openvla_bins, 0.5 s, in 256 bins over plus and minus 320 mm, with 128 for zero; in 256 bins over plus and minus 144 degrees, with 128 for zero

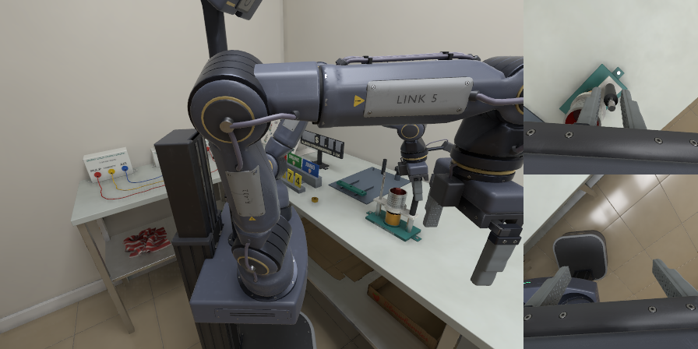R 290 105 372, 6 90 43, -6 44 -90, 110. L 498 62 784, 29 90 34, -34 43 -84, 26. Base. Camera 588, -6 -90 -43

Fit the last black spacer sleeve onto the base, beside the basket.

128 128 128 128 128 128 255 131 97 136 128 127 127 79 128 128 128
